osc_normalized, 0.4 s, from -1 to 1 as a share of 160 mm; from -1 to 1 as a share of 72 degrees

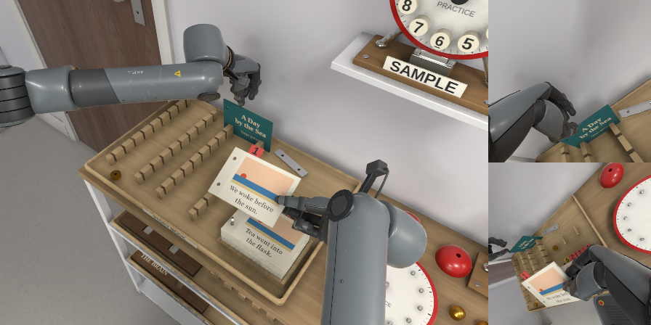R 602 -137 169, -22 95 -21, 51 -8 -86, 0, tips 16 40 123, 24 54 125, 6 53 123, -13 42 57. L 786 124 156, 7 2 -100, -99 -11 -8, 13, tips 16 -32 124, 25 -62 125, 6 -62 125, -13 -40 66. Base. Camera 252 -340 727, 50 43 -75, 67 -74 2

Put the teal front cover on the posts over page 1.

[-0.037, -0.186, -0.120, -0.075, 0.203, -0.022, 0.99, 0.000, 0.000, 0.000, 0.000, 0.000, 0.000, 0.000, 0.000, 0.000, 0.000, 0.000, 0.000, 0.023, 0.017, -0.111, 0.003, -0.007, 0.000, 0.73, 0.000, 0.000, 0.000, 0.000, 0.000, 0.000, 0.000, 0.000, 0.000, 0.000, 0.000, 0.000, 0.000, 0.000, 0.000]
